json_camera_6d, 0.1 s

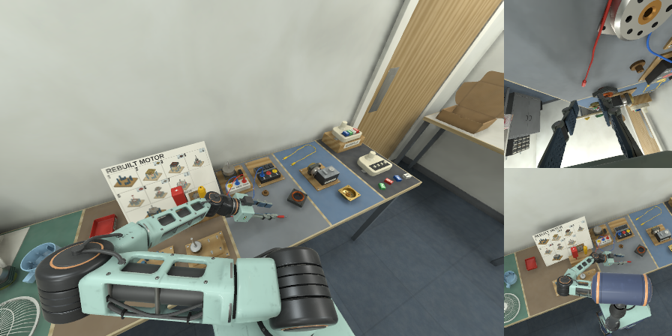R 79 186 771, 79 22 58, -32 -66 68, 45. Base. Camera 757, 0 -72 -70
{"arm": {"position": [0.079, 0.186, 0.771], "rotation": [-0.529, 0.719, 0.451, -0.316, -0.660, 0.682], "gripper": 0.045}, "base": [0.000, 0.000, 0.000]}

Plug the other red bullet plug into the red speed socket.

{"arm": {"position": [0.081, 0.187, 0.775], "rotation": [-0.544, 0.699, 0.465, -0.274, -0.671, 0.689], "gripper": 0.045}, "base": [0.000, 0.000, 0.000]}
